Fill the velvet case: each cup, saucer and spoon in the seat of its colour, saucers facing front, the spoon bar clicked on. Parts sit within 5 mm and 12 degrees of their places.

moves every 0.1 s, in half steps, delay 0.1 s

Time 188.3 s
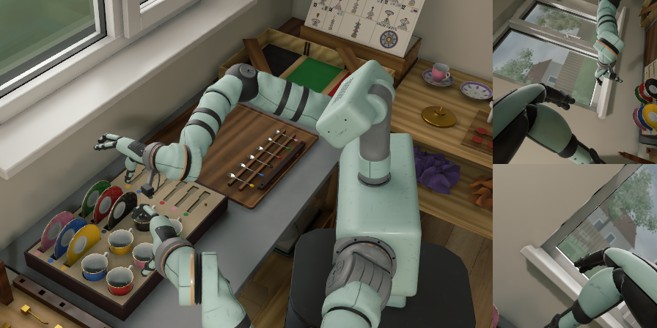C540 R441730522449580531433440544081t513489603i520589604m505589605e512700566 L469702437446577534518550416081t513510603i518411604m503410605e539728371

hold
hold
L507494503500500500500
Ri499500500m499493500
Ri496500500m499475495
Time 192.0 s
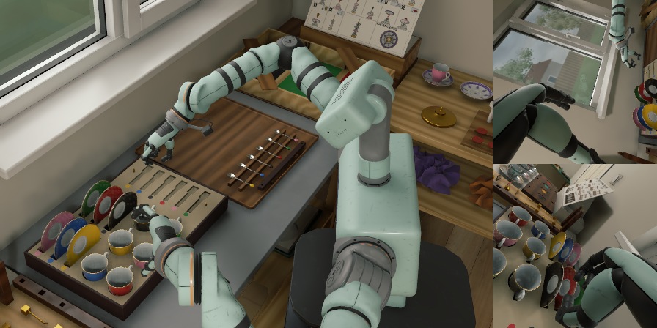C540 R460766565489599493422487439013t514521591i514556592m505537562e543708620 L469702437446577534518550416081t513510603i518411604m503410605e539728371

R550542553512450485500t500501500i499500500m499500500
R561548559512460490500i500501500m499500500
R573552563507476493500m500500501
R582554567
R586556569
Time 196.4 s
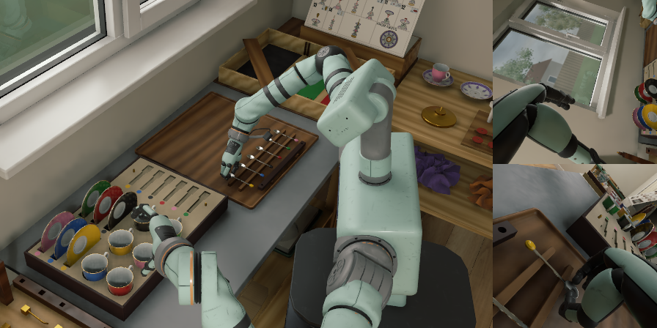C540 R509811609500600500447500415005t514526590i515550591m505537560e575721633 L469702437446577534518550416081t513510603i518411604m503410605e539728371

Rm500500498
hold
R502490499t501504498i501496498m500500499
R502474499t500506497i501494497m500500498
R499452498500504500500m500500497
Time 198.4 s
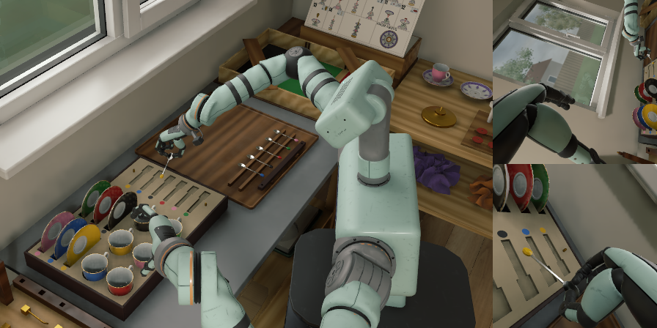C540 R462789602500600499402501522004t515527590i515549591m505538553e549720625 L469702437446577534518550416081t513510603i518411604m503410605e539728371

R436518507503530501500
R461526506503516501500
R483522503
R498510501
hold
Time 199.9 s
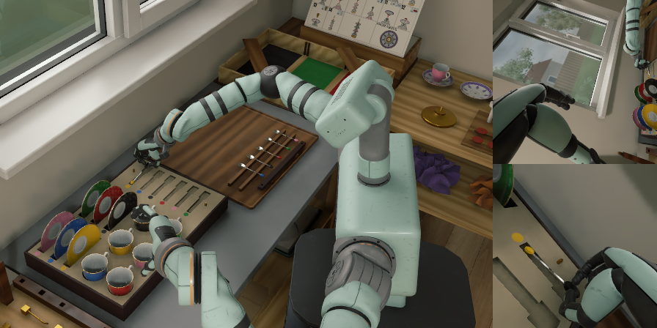C540 R447800603500600500409500542004t515527590i515549591m505538553e535729616 L469702437446577534518550416081t513510603i518411604m503410605e539728371

R502512499t500504498
R503506501t500501499i500498499
Rt500499500i500501500
Rt500499500i500502500
Rt500498500i500503500
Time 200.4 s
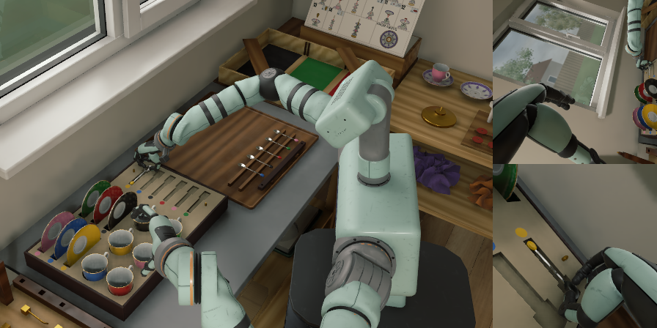C540 R447803603500600500409500542005t514526590i515549591m505538553e535731616 L469702437446577534518550416081t513510603i518411604m503410605e539728371

Rt500497500i500503500
Rt500494501i499507500m500500501
Ri499507501m500499505
Rt500495501i499506501m500500505
Rt499497500m500500505
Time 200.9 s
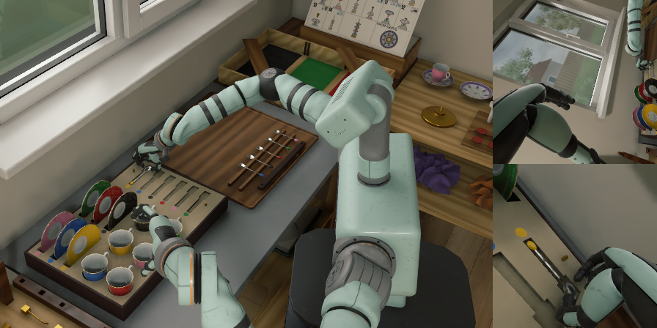C540 R447803603500600500409500542014t514521591i515557591m505537556e535731616 L469702437446577534518550416081t513510603i518411604m503410605e539728371

Ri499503500m500500505
Rt499498499
Rt500501500
hold
Rm500500501
R503494501t501502500i500499501
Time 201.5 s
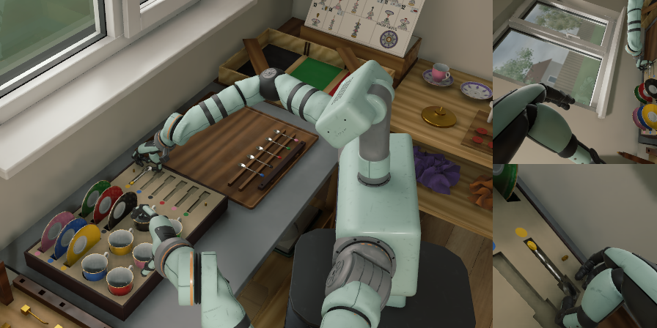C540 R447803603500600500409500542017t514519591i514559591m505537562e535731616 L469702437446577534518550416081t513510603i518411604m503410605e539728371

R504480502i500499500
R509464506500498500500t500504499i500496499m500500498
R525458525500494500500t500506498i501494498m500500497
R542464544500486500500t500499500i500499500m500499500
R561480563500470500500t500501500i500499500m500500501e566472541
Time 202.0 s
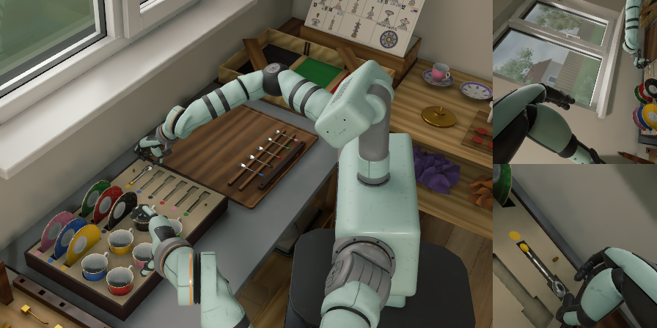C540 R450797605500600500408500540011t514523590i514556591m505537561e538727619 L469702437446577534518550416081t513510603i518411604m503410605e539728371

R575496578499454498500t500498501i500502501m500500502e575472540
R582506578498446497500i500499500e579482535
R586508573497444499500i500501501
R591508566498444501500
R595508556500444500500
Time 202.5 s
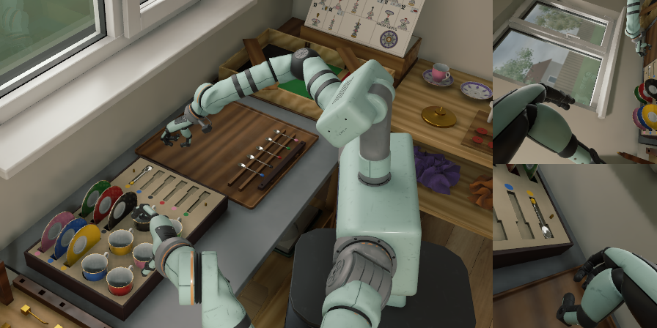C540 R469796625501600500400501500011t514522590i515556591m505537562e559721630 L469702437446577534518550416081t513510603i518411604m503410605e539728371

R600508546500442500500
R604508538498442501500
R607506532497442499500
R608506524497442499500
R602506519497446499500e543510504
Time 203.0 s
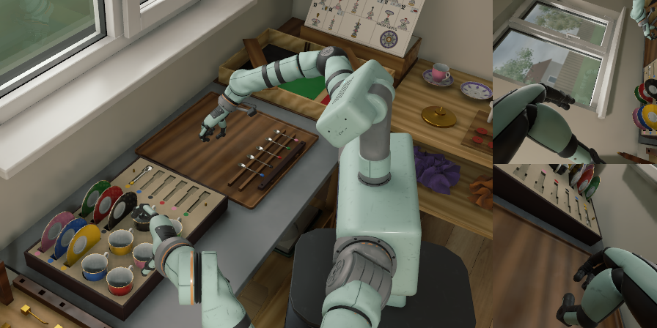C540 R496799637500600501414501448012t514522590i515556592m505537562e577721634 L469702437446577534518550416081t513510603i518411604m503410605e539728371

R598508516499448498500e547526503
R600510520499456498500e552530503
R599510518499468498500e557526500 Le498498501
R582510514499480498500e548518498 Le500496500
R559510510e534512498 Le500496500
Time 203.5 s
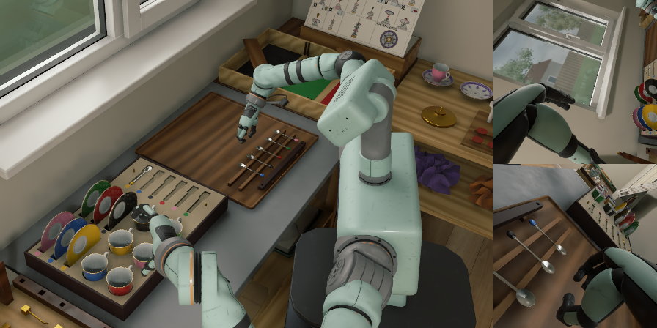C540 R523801643499600501444500417012t514522590i515556592m505537562e591725634 L469702437446577534518550416081t513510603i518411604m503410605e539728371

R533506503499498498500e517512497
Re507508500
R504498500
hold
hold
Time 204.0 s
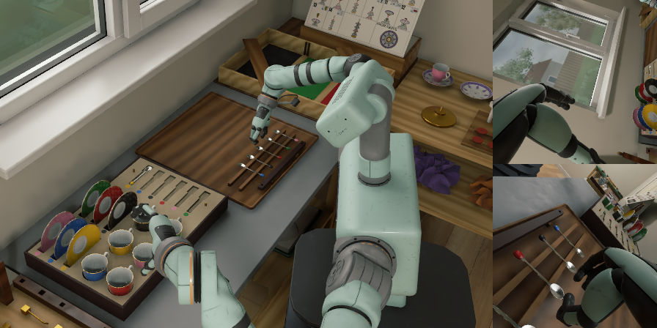C540 R530803644500600500447500415012t514522590i515556592m505537562e596726634 L469702437446577534518550416081t513510603i518411604m503410605e539728371

R502498499
R501500497
R501510494
R503520493
R504522495e504534500
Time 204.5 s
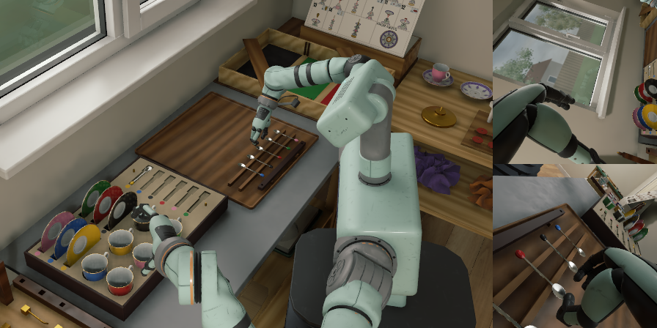C540 R530805644500600500447500415012t514522590i515556592m505537562e596728634 L469702437446577534518550416081t513510603i518411604m503410605e539728371

R503522498
R502518499
R501512497e503524498
R502506496e502516499
hold
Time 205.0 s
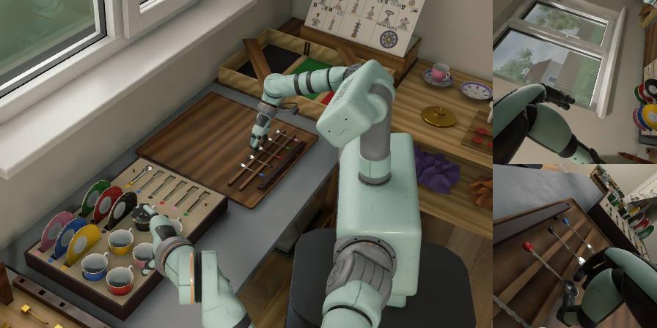C540 R531811643500600500447500415012t514522590i515556592m505537562e597735633 L469702437446577534518550416081t513510603i518411604m503410605e539728371

hold
hold
R503496501t500504500i500496500
Rt500505500i500495500e502510499
Ri500495500
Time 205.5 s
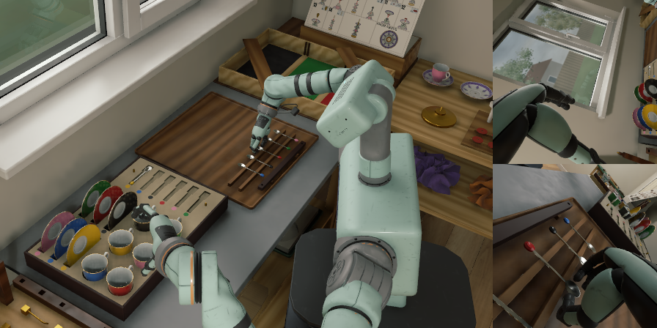C540 R531811643500600500447500415011t514523590i515556592m505537562e598735633 L469702437446577534518550416081t513510603i518411604m503410605e539728371

R502496499i501495500
Rt500498500i500499500
Rt500499499i500498499m500500499
Rm500500497
Rt501502499i501497499
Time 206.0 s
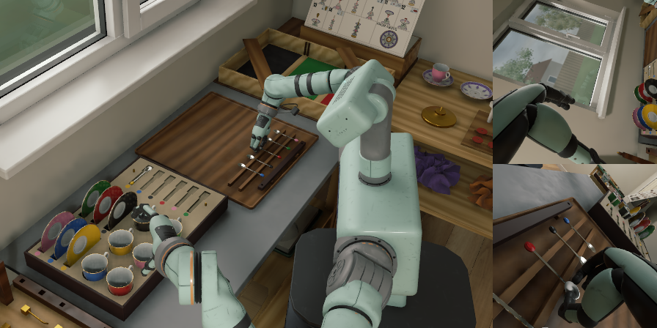C540 R531811644500600500447500415006t514525590i515551592m505537562e598736633 L469702437446577534518550416081t513510603i518411604m503410605e539728371

hold
Rt500501500i500500499
Rt500499500i499503500m500500502
Rt500498500i499506500m500500503
Rm500500502
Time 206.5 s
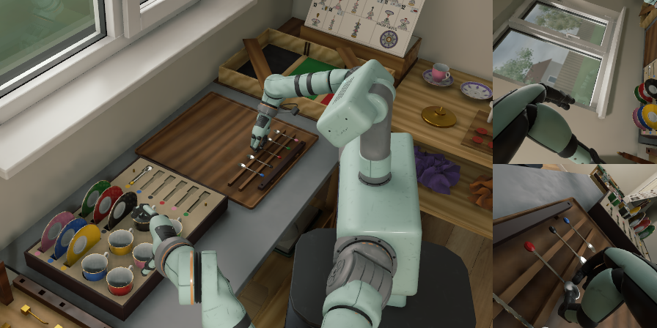C540 R531811644500600500447500415006t515525590i515550591m505537560e598736633 L469702437446577534518550416081t513510603i518411604m503410605e539728371

Rm500500501
Rm500500501
R502494499
Rt500503500i500498500e500510500
Rt500505500i500495500
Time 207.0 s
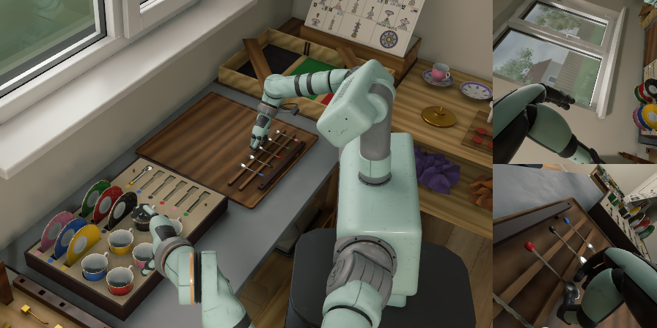C540 R531811644500600500447500415010t515524590i515555591m505537562e598736633 L469702437446577534518550416081t513510603i518411604m503410605e539728371

hold
Ri501495500
Ri501495500
Ri501495500
Rt500501500i500495500
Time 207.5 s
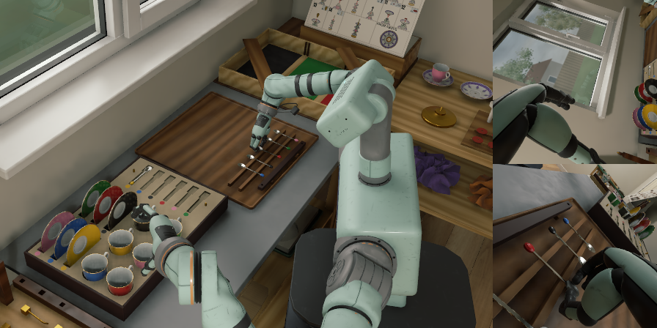C540 R531811644500600500447500415002t515528590i515549591m506537563e598737633 L469702437446577534518550416081t513510603i518411604m503410605e539728371

Rt500503500i500495500
Rt500499500i500499500
Rt500501499i500499499m500500498
Rm500500497
Rt500503499i500498499
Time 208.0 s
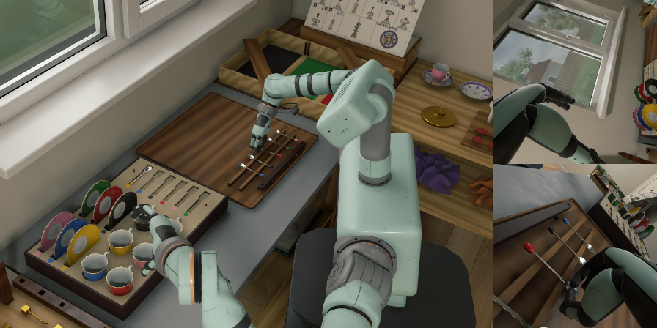C540 R531810644500600500447500415000t515529590i516544591m506537562e598737633 L469702437446577534518550416081t513510603i518411604m503410605e539728371

Rm500500497
Ri500499500
Rm500500498
R502496499
R502490499t500501500
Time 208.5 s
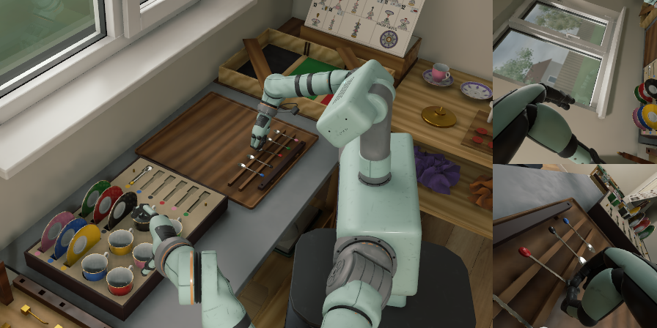C540 R531811644500600500447500415000t515531590i516543590m506537558e598737633 L469702437446577534518550416081t513510603i518411604m503410605e539728371

R502484499e504502500
R502482499t500499500i499503501m500500501e506506498
R502482499t500494500i499509501m500500502e506502498
R502482499t500491502i498512501e506500498
R502484499t500492501i499510500m500500502e500502500
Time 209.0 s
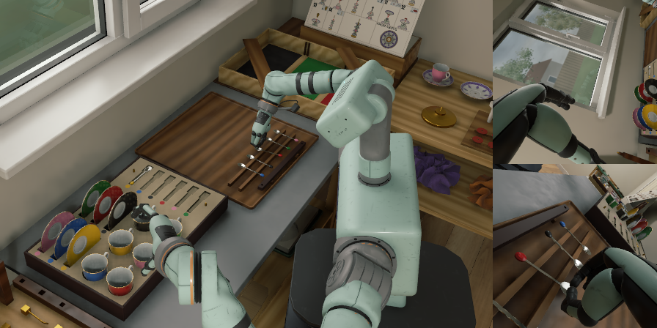C540 R531807644500600500447500415000t514530590i516546591m506537558e600737633 L469702437446577534518550416081t513510603i518411604m503410605e539728371

R502488499i499506500e502504499
Rm499500503e502502499
hold
hold
R501498497500492500500
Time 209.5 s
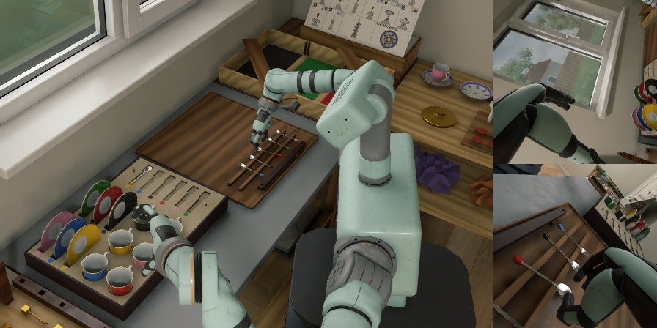C540 R531806644500600500447500415011t514522591i514556591m505537562e601737633 L469702437446577534518550416081t513510603i518411604m503410605e539728371

R501500497500486500500e490518499
R498500497500482500500
R496502498500480500500e480526498
R498508497500482500500
R501512497500486500500
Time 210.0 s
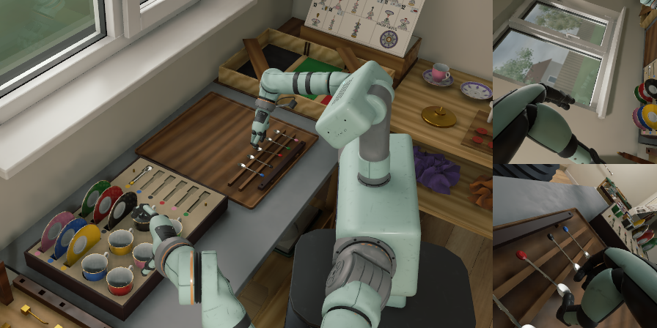C540 R530806643500600500459500409012t514522591i514556591m505537562e598741633 L469702437446577534518550416081t513510603i518411604m503410605e539728371

R501516497
R502516499
R502508499
hold
hold
